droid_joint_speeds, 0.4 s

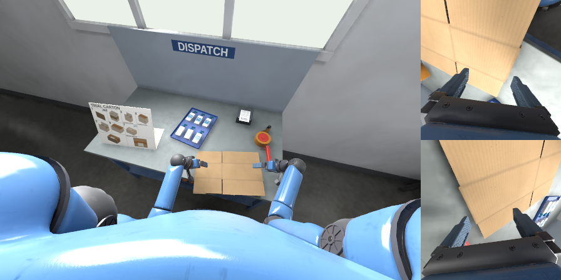R joints 27 1 90 33 -92 -27, 452 -270 71, 23 50 -83, -6 86 50, 94. L joints -4 -12 104 20 -73 9, 425 118 64, 29 -34 -89, -6 92 -38, 94. Torso joints 749. Base. Camera 99 7 901, 53 6 -84, 11 -99 0

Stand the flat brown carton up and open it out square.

[-0.04, 0.05, -0.27, -0.03, 0.13, -0.08, 0.00, -0.01, 0.08, -0.28, 0.03, 0.10, -0.06, 0.00, 0.000, 0.000, 0.000, 0.000]
